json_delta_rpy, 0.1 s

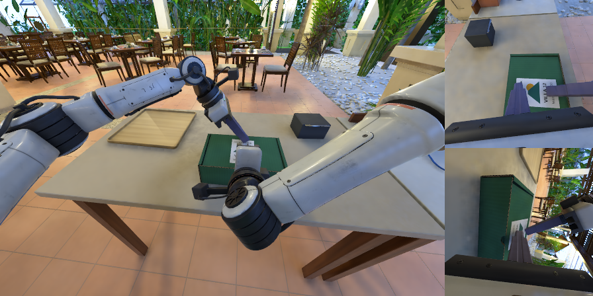R 486 -4 98, 91 3 -42, 42 1 91, 0. L 570 -5 102, 12 -58 -81, -98 -20 0, 0. Base. Head 8 40. Camera 153 12 401, 76 11 -64, 14 -99 0

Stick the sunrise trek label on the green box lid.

{"right": {"position": {"x": -7.2, "y": -0.1, "z": -0.2}}}
